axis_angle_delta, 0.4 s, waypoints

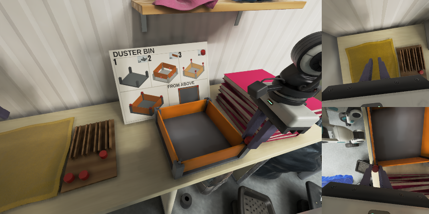R 299 -342 97, 0 0 -100, 97 -24 0, 24. L 535 372 165, 25 1 -97, 2 -100 0, 20. Base. Head -15 42. Camera 151 -22 438, 72 -19 -67, -26 -97 0

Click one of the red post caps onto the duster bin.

right position: 0.0 0.0 -0.3; gripper: 3.0
left position: 0.0 0.0 0.0
base: 0.0 0.0 0.0
